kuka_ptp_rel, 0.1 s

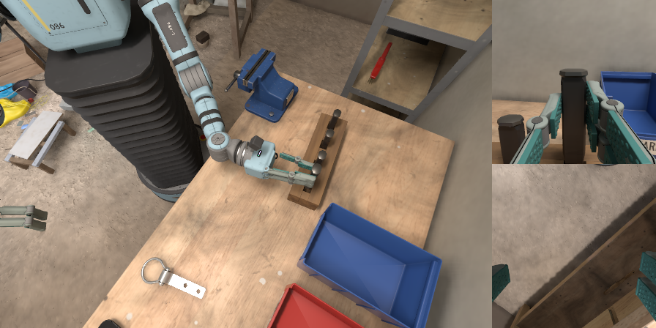R joints 69 0 46 0 -115 0, 552 -211 107, 0 0 -100, 0 100 0, 120. L joints 35 11 61 -81 -49 -95, 602 484 135, 58 81 7, 81 -58 0, 24. Torso joints 351. Camera 793 313 662, -43 6 -90, 23 97 -5

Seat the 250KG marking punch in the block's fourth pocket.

R: PTP_REL {A1 -0.06, A2 -0.03, A3 0.18, A4 -0.03, A5 -0.11, A6 0.02}
L: PTP_REL {A1 -0.33, A2 0.28, A3 0.28, A4 0.20, A5 0.54, A6 0.04}
L: GRIP(17.4)
